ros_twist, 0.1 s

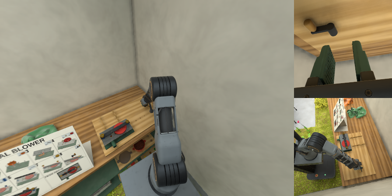R 567 -167 97, 49 5 -87, -7 100 2, 30. Base. Camera 12 125 737, 64 -37 -67, -50 -87 0

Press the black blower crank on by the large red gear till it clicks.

twist: {linear: {x: 0.046, y: -0.140, z: -0.075}, angular: {x: 0.02, y: -0.20, z: 0.13}}
gripper: {position: 0.030}
cmd_vel: {linear: {x: 0.000, y: 0.000}, angular: {z: 0.00}}
